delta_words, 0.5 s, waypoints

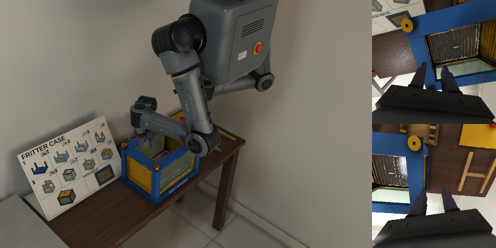R 87 955 1418, 0 100 0, 42 0 91, 38. L -100 951 1194, 0 100 0, 89 0 45, 38. Base. Camera 1195, 4 57 82, 100 -7 0

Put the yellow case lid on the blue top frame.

R left 7 down 51 away 106 ccw 39 open 12 L left 42 up 2 near 9 ccw 39 B500500500
